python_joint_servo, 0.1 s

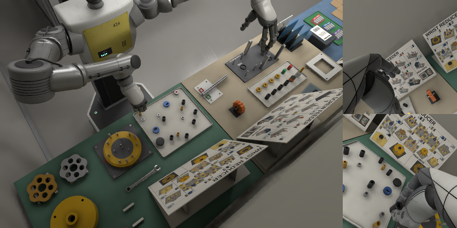R joints 116 47 -98 133 -111 74 -65, 447 -57 115, 0 0 -100, 100 0 0, 4, tips 16 36 134, 17 65 135, 7 48 69, -11 45 61. L joints 80 83 -34 110 88 -98 46, 590 382 405, 0 0 -100, -100 0 0, 104, tips 9 10 133, 25 -112 135, 7 -113 135, -11 -113 131. Torso joints 645. Base. Camera 915 -279 1025, -35 31 -88, 60 80 4
right.servo_j([2.020, 0.826, -1.713, 2.313, -1.939, 1.287, -1.138])
right.gripper.move(0.004)
right.move_thumb(0.016, 0.036, 0.134)
right.move_index(0.017, 0.065, 0.135)
right.move_middle(0.007, 0.048, 0.069)
right.move_ring(-0.011, 0.045, 0.061)
left.servo_j([1.395, 1.451, -0.590, 1.915, 1.532, -1.704, 0.796])
left.gripper.move(0.104)
left.move_thumb(0.009, 0.010, 0.133)
left.move_index(0.025, -0.112, 0.135)
left.move_middle(0.007, -0.113, 0.135)
left.move_ring(-0.011, -0.113, 0.131)
torso.move(0.645)
base.move(0.000, 0.000, 0.000)

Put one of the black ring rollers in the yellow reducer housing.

right.servo_j([1.997, 1.007, -1.746, 2.368, -1.997, 1.146, -1.379])
right.gripper.move(0.000)
right.move_thumb(0.016, 0.049, 0.130)
right.move_index(0.019, 0.051, 0.131)
right.move_middle(0.007, 0.049, 0.067)
right.move_ring(-0.011, 0.046, 0.060)
